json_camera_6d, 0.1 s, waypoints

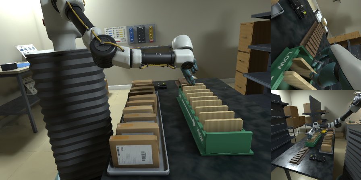R 274 -41 830, 49 83 28, 7 -35 93, 14, tips 14 33 124, 24 61 125, 6 61 125, -10 42 57, -22 41 52. Base. Camera 1093, -9 -95 -31
{"arm": {"position": [0.274, -0.041, 0.830], "rotation": [-0.871, 0.437, 0.226, 0.065, -0.353, 0.933], "gripper": 0.014, "thumb": [0.014, 0.033, 0.124], "index": [0.024, 0.061, 0.125], "middle": [0.006, 0.061, 0.125], "ring": [-0.010, 0.042, 0.057], "little": [-0.022, 0.041, 0.052]}, "base": [0.000, 0.000, 0.000]}

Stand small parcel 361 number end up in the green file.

{"arm": {"position": [0.268, -0.053, 0.819], "rotation": [-0.870, 0.438, 0.225, 0.066, -0.351, 0.934], "gripper": 0.014, "thumb": [0.014, 0.033, 0.124], "index": [0.024, 0.061, 0.125], "middle": [0.006, 0.061, 0.125], "ring": [-0.010, 0.041, 0.061], "little": [-0.021, 0.040, 0.055]}, "base": [0.000, 0.000, 0.000]}
